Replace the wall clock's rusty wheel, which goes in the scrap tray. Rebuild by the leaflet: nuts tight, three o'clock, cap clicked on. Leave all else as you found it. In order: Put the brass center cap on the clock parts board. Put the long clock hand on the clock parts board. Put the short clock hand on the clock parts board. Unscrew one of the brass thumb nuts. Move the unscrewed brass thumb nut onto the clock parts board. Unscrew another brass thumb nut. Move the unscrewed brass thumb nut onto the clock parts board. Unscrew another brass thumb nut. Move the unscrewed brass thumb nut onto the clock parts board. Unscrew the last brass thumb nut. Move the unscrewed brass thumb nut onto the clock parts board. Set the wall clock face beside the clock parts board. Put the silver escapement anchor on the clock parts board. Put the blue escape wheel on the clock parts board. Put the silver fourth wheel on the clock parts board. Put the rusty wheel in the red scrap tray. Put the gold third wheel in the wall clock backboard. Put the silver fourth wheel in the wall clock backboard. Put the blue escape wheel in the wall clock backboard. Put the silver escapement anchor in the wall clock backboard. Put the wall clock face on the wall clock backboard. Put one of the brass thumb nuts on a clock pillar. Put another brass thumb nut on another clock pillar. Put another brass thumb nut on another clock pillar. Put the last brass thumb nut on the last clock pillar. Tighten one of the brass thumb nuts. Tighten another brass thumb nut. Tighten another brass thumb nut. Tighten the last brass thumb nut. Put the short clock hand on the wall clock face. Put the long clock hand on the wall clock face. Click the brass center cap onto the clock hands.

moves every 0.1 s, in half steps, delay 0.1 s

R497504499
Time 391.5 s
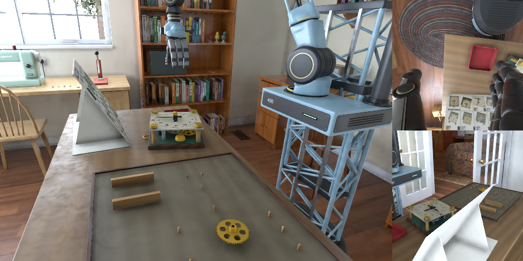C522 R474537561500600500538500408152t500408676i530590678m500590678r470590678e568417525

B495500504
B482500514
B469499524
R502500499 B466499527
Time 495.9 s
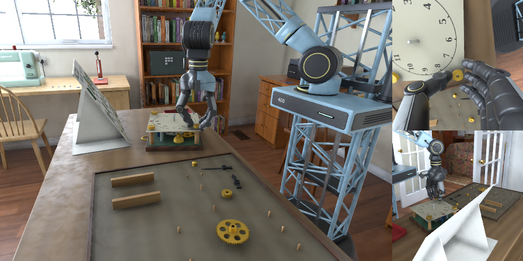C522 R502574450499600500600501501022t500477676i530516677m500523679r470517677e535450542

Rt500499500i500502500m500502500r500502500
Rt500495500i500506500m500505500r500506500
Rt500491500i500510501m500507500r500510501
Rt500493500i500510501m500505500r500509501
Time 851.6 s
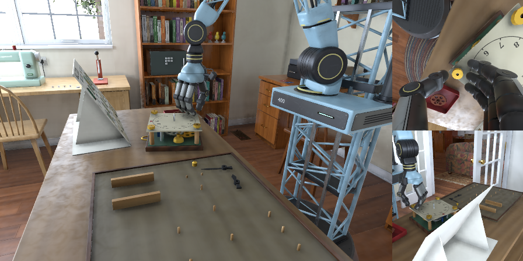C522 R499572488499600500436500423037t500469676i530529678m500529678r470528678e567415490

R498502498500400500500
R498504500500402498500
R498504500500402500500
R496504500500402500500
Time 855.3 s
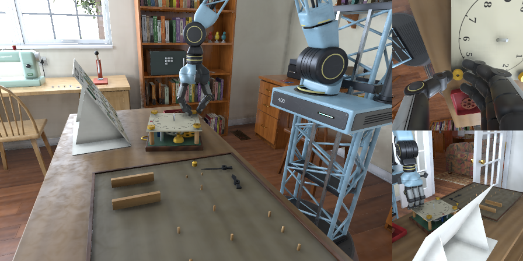C522 R499574488500600500400500502020t500478675i530517677m500522678r470517677e566416484

R494504500500598500500
R494504500500600500500
R494504500500600500500
R496504500500602500500
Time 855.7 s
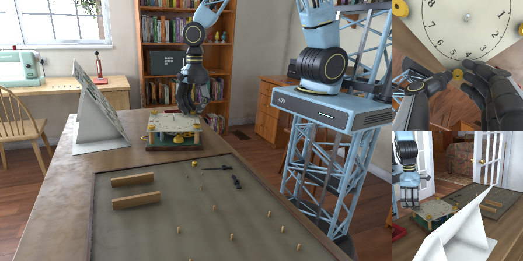C522 R499574488500600499424500565020t500478675i530517677m500521678r470517677e566416479

R496504500500602500500
R496504500502600500500
R494504500502600500500
R494504500500602500500
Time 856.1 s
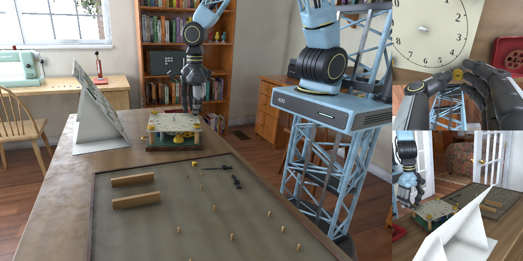C522 R499574488500600500485500599020t500478675i530517677m500522678r470517677e567417473

R496504502500602500500
R496504502500602500500
R496504502502602500500m500494498
R496504502502602500500t500505499m500495499
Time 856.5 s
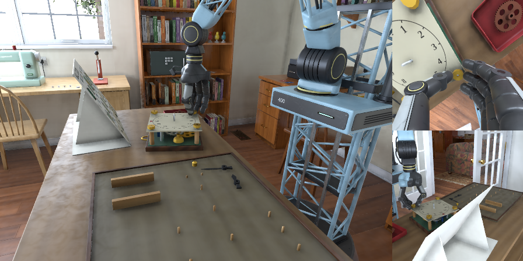C522 R499574488500600499554501584020t500478675i530517677m500522678r470517677e567418466

R496504502500590500500t500502499m500498499
R498504502500574500500t500499500m500501500
R498504502500544498500i500501500r500501500
R498504500500518498500t500499500i500502500r500502500
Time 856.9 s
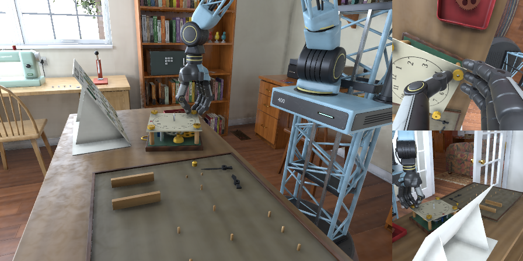C522 R498574488499600499591501540022t500477675i530517677m500523678r470517677e566420458

Rt500499500m500501500
Rt500497500i500503500m500502500r500503500
Rt500493500i500507501m500506500r500507501
Rt500491500i500508501r500508501
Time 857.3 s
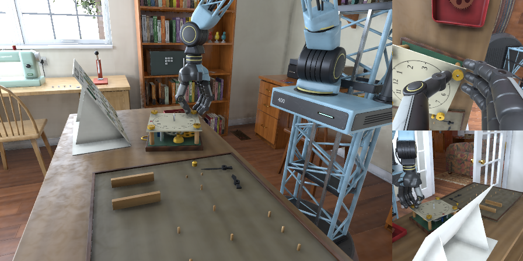C522 R498574488500600499593500537026t500475675i530520677m500525678r470520677e566421457

Rt500494501i500507501m500504500r500507501
Ri500505501r500505501
R498502500502492500500
R498500500502476500500
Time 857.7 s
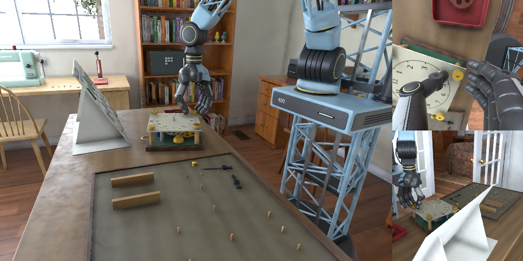C522 R499574488500600499593500538037t500468676i530528678m500529678r470528678e566421457

R498496500500452500500
R496496500500424500500
R496498500500404500500
R498500498500396500500
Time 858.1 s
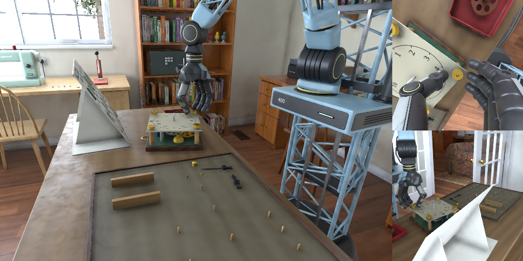C522 R498573488500600500571500571037t500468676i530528678m500529678r470529678e567419461

R498502500500396500500
R498502500500398500500
R498502500500400500500
R498502500500402500500
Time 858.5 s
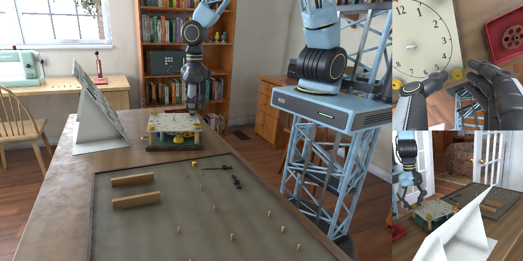C522 R498573488500600500506500600037t500468676i530528678m500529678r470529678e567417469

R498504500500402500500
R496504500500400498500
R496502500500400498500
R498502500500402500500
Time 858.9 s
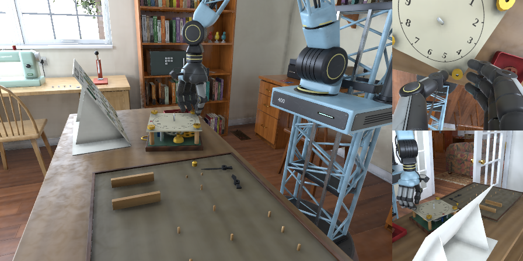C522 R498573488500600500440500580037t500468676i530528678m500529678r470529678e567416475

R498502500498402500500
R500502500500402500500
R498502500500400500500
R498504498500400498500
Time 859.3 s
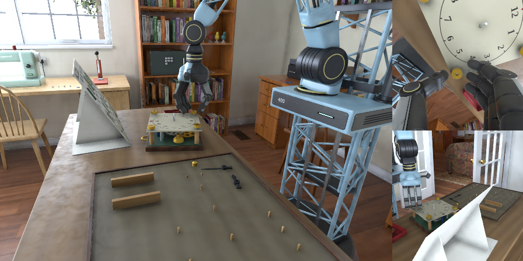C522 R499572488499600500401499515037t500468676i530528678m500529678r470529678e568415482

R496504500500400498500
R496504500500402500500
R498502500500402500500
R500502500500402500500
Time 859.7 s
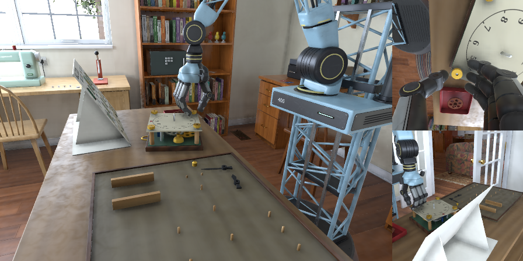C522 R498572488499600500411499455037t500468676i530528678m500529678r470529678e567415486

R498502500500400500500
R498502500500400500500
R498502498500402500500
R496504498500402498500
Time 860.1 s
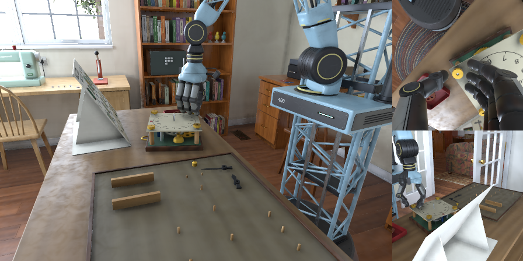C522 R499572488499600500461500408037t500468676i530528678m500529678r470529678e567415491

R498504500500402498500
R498502500500400500500
R498502500500400500500
R498504500500400500500
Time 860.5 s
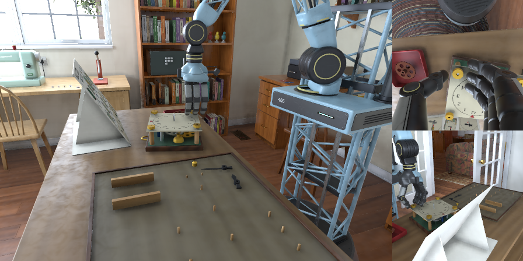C522 R499572488499600500529500404037t500468676i530528678m500529678r470529678e567415496

R496506500500402500500t500501500i500499500m500498500r500499500
R498508500500408500500t500505500i500496500m500495500r500496500
R498508498500416500500t500508500i500492500m500492500r500492500
R498510498500432500500t500506500i500495500m500494500r500495500
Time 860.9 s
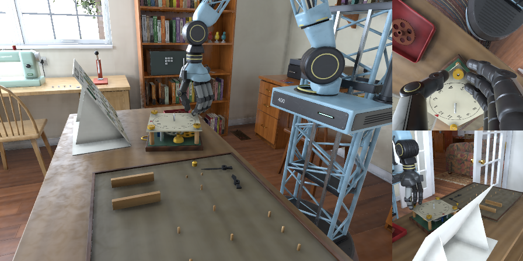C522 R499573488499600500582501443033t500470676i530527678m500527678r470527678e566416501

R498508498500454500500t500506500i500495500m500494500r500495500
R498504500500476500500t500506500i500495500m500499500r500495500
R496502498500490500500t500503499i500499500m500497499r500499500
Rt500505498i500498499m500496498r500499499
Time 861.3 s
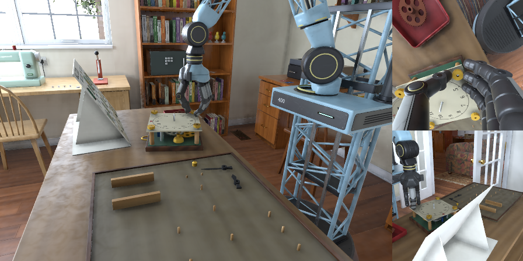C522 R499573488499600500595501469023t500477676i530520678m500523679r470520678e566416504

R498504500t500506497i500498499m500494498r500499499
Ri500498499
Rt500507498i500497499m500492498r500497499
hold
R498502500500504500500t500506498
R498502500500510500500r500499500
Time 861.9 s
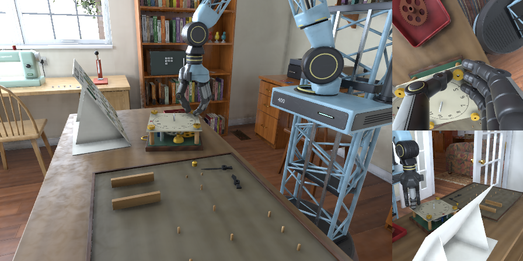C522 R498574488499600500595501469021t500478676i530517677m500523679r470517677e566416504

R498504500500526500500
R498504498500546498500t500506498
R498502498500568498500
R498504498500586500500
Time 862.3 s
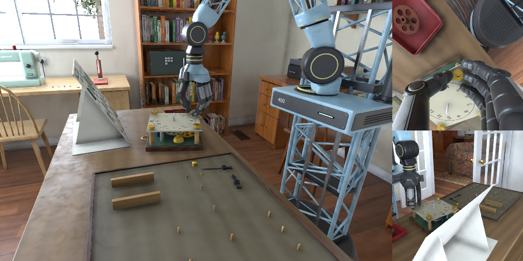C522 R498574488500600500586500448020t500478675i530517677m500522679r470517677e566416503

R498504498500598500500
R498502498500600500500
R496504498500598500500
R496504498500596500500
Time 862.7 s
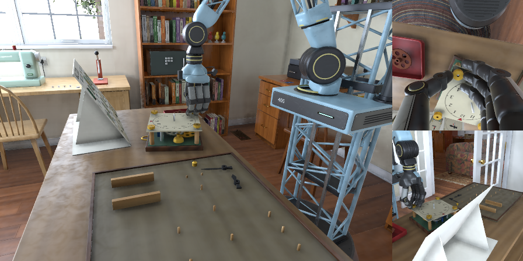C522 R499573488500600500535500406020t500478675i530516677m500522679r470517677e566416498

R496504498500596500500
R498502498500598500500
R498502498500598500500
R496504498500598500500
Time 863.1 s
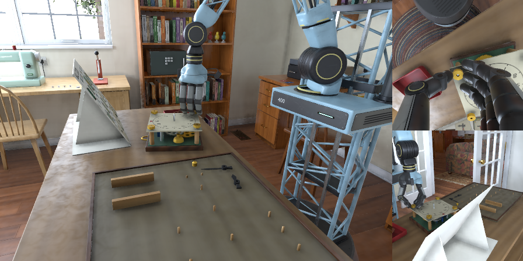C522 R499573488499600500468500405020t500478675i530516677m500522679r470517677e566415493

R496504498500596500500
R496504498500596500500
R496504498500596500500
R496504498500598500500
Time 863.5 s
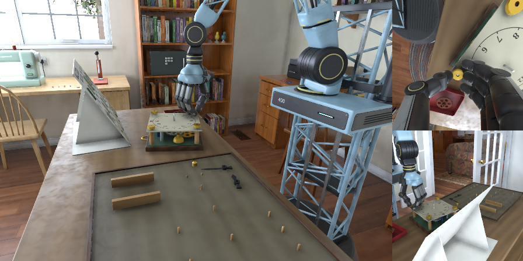C522 R499574488500600500415500447020t500478675i530516677m500522679r470517677e566415488

R496504500500598500500
R496504500500598500500
R496504498500596500500
R496502498500596500500
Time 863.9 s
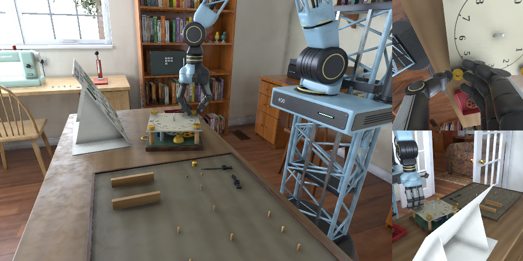C522 R499574488500600500401500512020t500478675i530516677m500521679r470517677e566416483

R496504500500598500500
R496504500500600500500
R496504500500602500500
R494504500502602500500
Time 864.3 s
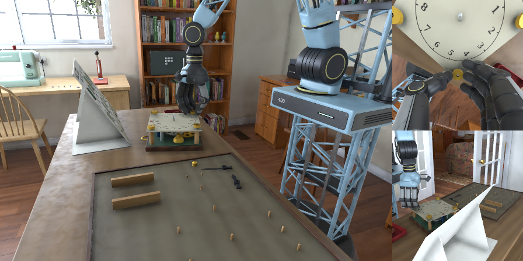C522 R499574488500600499431500573020t500478675i530516677m500522679r470517677e566416477

R496504500502602500500
R496504500500600500500
R496504502500602500500
R496504502500602500500
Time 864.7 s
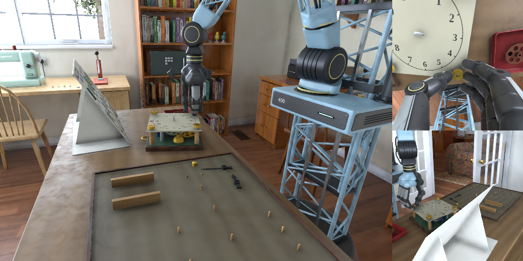C522 R499574488500600499495501600020t500478675i530516677m500522679r470517677e567417471

R496504500502602500500
R496504502502602500500
R496504502502604500500
R496504502500596500500t500503499m500496499
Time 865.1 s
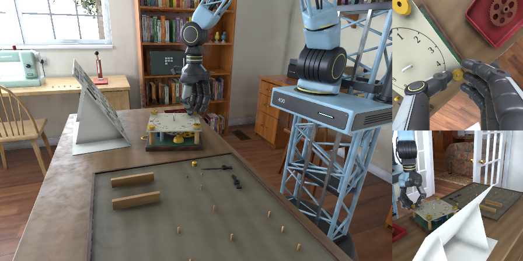C522 R499574488500600500569501572020t500478675i530516677m500522679r470517677e566419461

R496504502500580500500t500501500m500499500
R496504500500556500500t500499500i500501500m500501500r500501500
R498504500500528498500
Rt500498500i500502500m500501500r500502500
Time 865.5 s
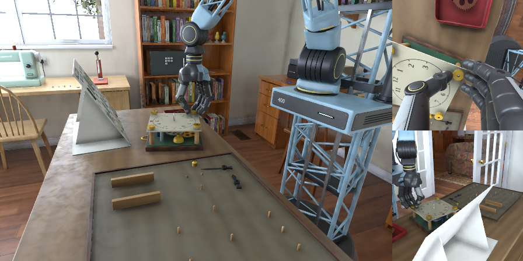C522 R498574488500600499593501537023t500477676i530517677m500524679r470517677e566421456

Rt500498500i500502500r500502500
Rt500495500i500505500m500504500r500505500
Rt500491500i500509501m500506499r500509501
Rt500493500i500509501m500505499r500509501
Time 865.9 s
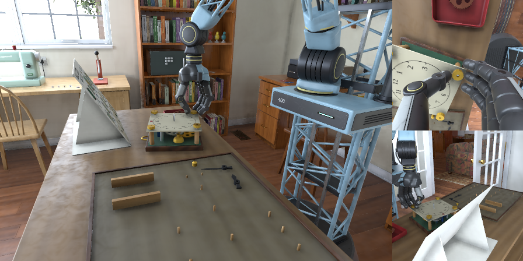C522 R498574488500600499593500537028t500474676i530520677m500525679r470521677e566421456

Rt500496500i500507501
R498502500500498500500m500501500
R498500500500482500500
R498498500500462500500
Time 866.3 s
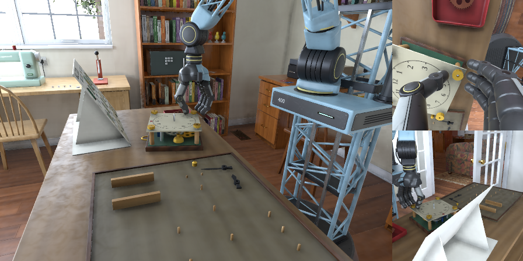C522 R499574488500600499592500539037t500469676i530528678m500529678r470528678e566421456

R496496500500434500500
R496496500500412500500
R498498500500400500500i500501500
R498502500500396500500r500501500
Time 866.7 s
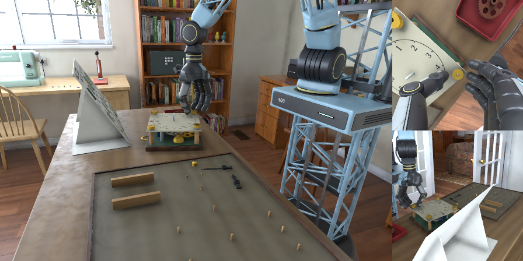C522 R498573488500600500555500583037t500469676i530528678m500529678r470528678e567419463

R498502498500396500500
R498504500500398500500
R498502500500400500500
R498502500500402500500
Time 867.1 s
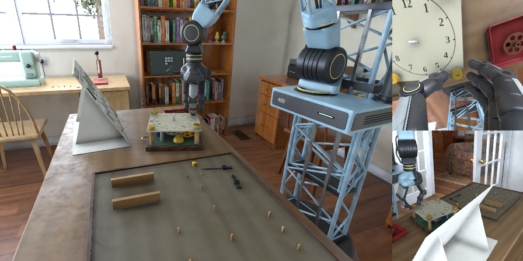C522 R499573488500600500495500600037t500469676i530529678m500529678r470529678e567417469

R496502500500402500500
R498504500500402500500
R498502500498400500500
R498502498498400500500
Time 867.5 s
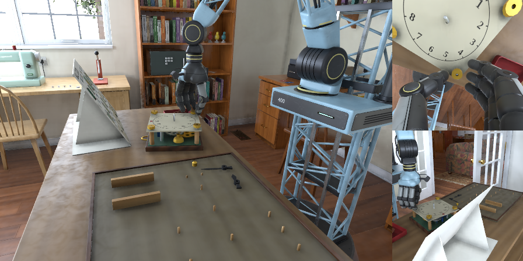C522 R498573488499600500432499574037t500469676i530529678m500529678r470529678e567416475

R498502500500402500500
R498504500500402500500
R498504500500400498500
R498502500500400498500
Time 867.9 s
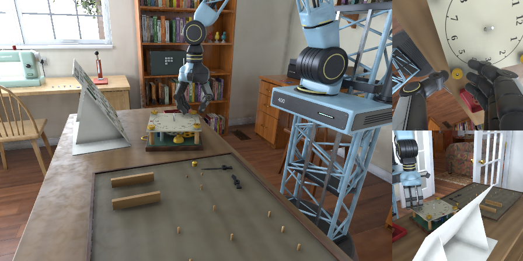C522 R499572488499600500401499513037t500469676i530529678m500529678r470529678e568415481

R496502500500402500500
R498502500500402500500
R498502500500402500500
R498504498500400500500
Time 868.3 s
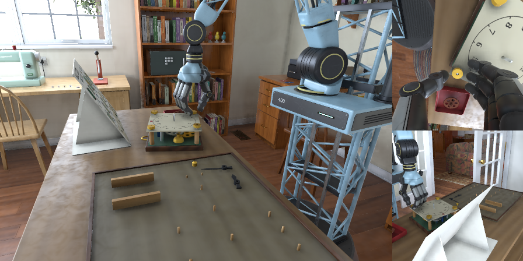C522 R498572488500600500416500446037t500469676i530529678m500529678r470529678e567415486

R498502498500400500500
R498502500500400500500
R496502500500402500500
R498504500500402500500
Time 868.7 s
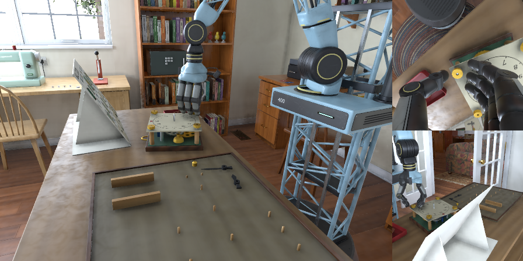C522 R498572488499600500479500402037t500469676i530529678m500529678r470529678e567415492

R498504500500402500500
R498504500500402500500
R498504500500400500500
R498504498500400498500
